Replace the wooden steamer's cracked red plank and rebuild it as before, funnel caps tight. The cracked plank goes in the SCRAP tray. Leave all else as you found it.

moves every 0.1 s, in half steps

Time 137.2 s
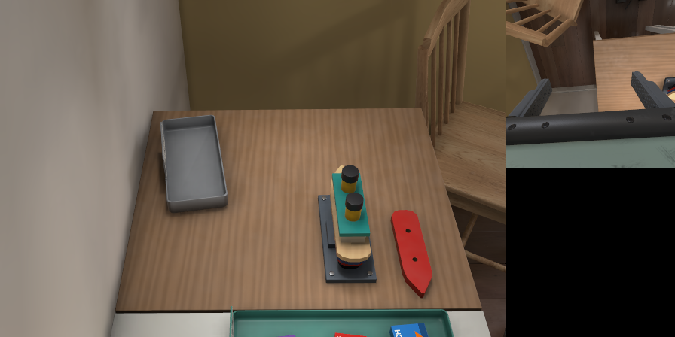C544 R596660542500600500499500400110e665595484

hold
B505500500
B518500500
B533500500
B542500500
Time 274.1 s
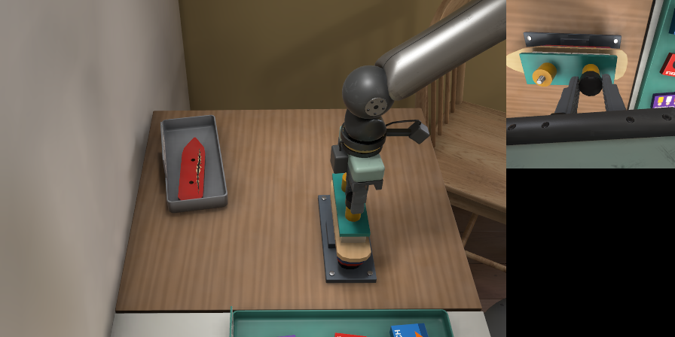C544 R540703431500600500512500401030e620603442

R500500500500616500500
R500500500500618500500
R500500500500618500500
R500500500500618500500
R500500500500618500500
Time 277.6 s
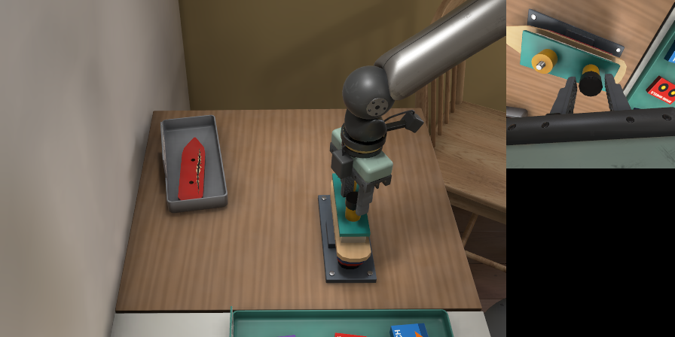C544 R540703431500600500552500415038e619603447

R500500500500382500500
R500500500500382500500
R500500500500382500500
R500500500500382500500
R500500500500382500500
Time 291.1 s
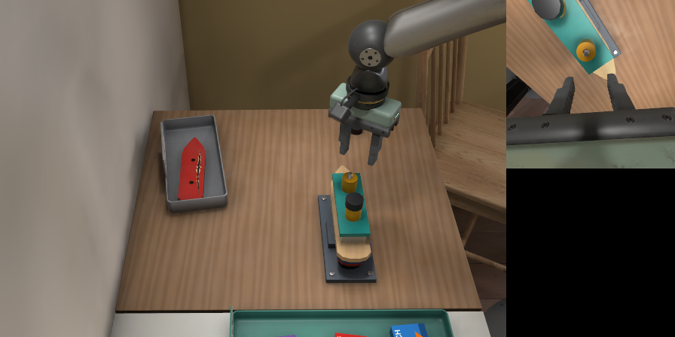C544 R545699456500600500415500553044e624601438

R514538592500404500500
R515540591500404500500
R515540591500404500500
R515542591500404500500
R515546591500404500500
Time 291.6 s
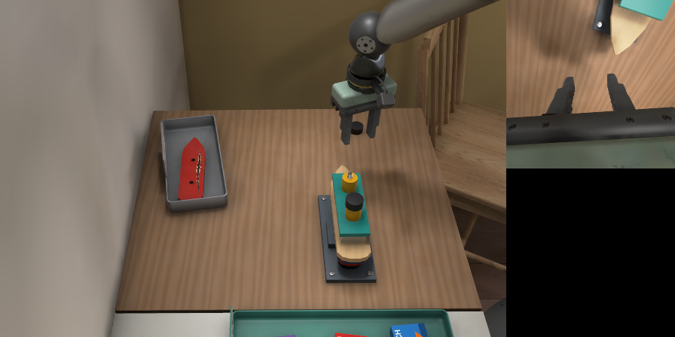C544 R549711483500600499410500457044e620602455

R515546591502404501500
R515546591502404501500
R515548591500404500500
R514548590500406500500
R514548590500406500500
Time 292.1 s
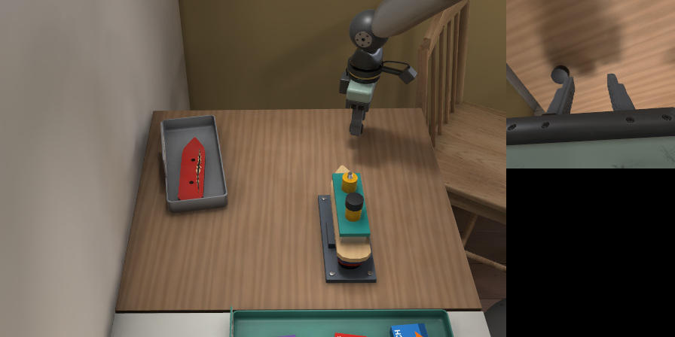C544 R553724508500600500478500402044e617609475

R513542578500418500500
R511534559502440501500
R506520534502462501500
R501508514
hold
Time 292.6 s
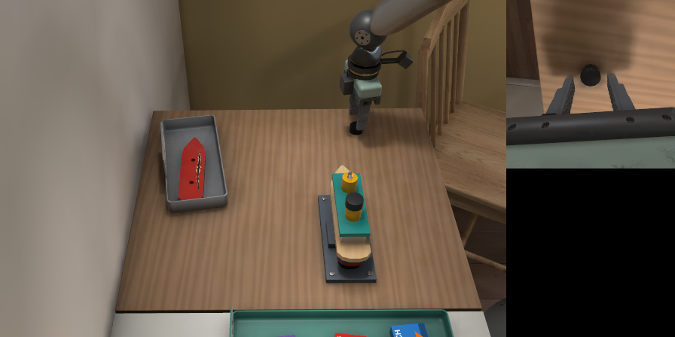C544 R555731520500600500519500402044e617614487

R501500498500500500500
hold
hold
R499514502
R499528502
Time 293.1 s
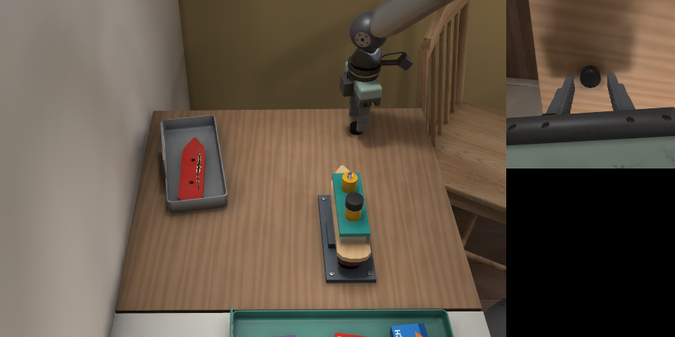C544 R555733520500600500519500402044e617615487

R500532500
R500524500
R500514500
hold
R500500500
hold
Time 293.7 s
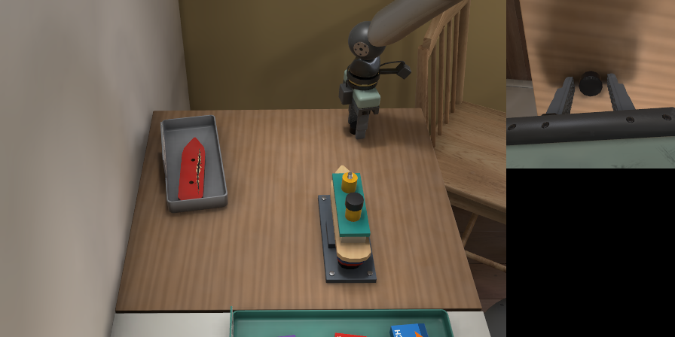C544 R555737520500600500519500402044e614618489

R500500500500500500460
R500500500500500500460
R500500500500500500464
hold
R500496500
R498480496500494500500
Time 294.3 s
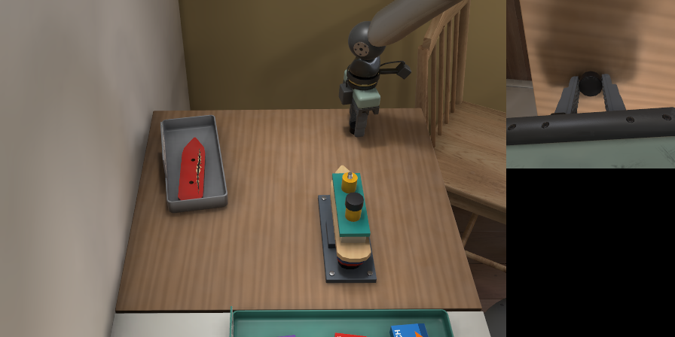C544 R555737520500600500519500402030e615617488

R497460487500484500500
R494444466500456500500
R489436444500428500500
R485438430500414500500
R485444427500408500500
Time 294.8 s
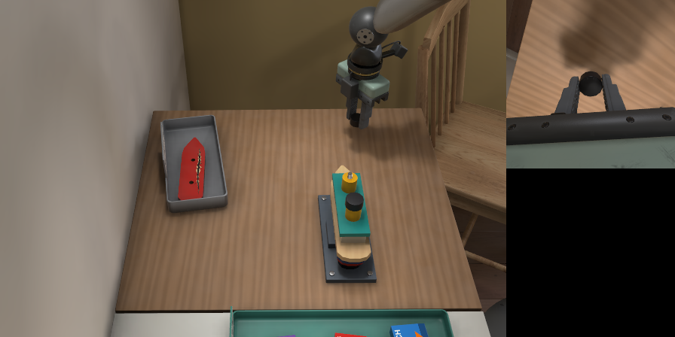C544 R553722508500600500563500422030e621609484

R488452427500406500500
R487456429500406500500
R485458427500406500500
R484460426500406500500
R485460427500406500500
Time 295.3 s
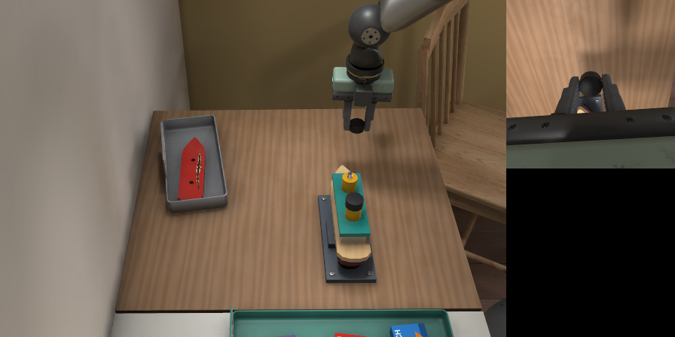C544 R549710488500600500600500502030e626604481

R485462427500408500500
R485466427500408500500
R485468427500406500500
R485470427498406499500
R485474427498406499500
